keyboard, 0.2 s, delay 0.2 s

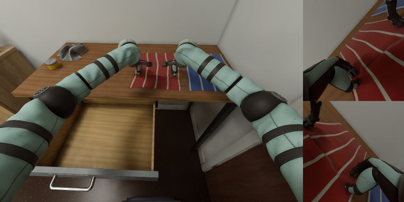R 121 400 519, 0 100 1, 3 -1 100, 24, tips 12 22 104, 18 58 105, 4 60 105. L -67 401 526, 0 100 2, -3 2 -100, 12, tips 14 -31 102, 18 -54 104, 4 -57 104. Base. Head 0 36. Camera 531, 0 77 64, 100 0 0

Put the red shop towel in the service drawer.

R> x17 thumb -1 1 0 middle 0 -2 0 L> z4 thumb 0 2 1 index 0 -2 1
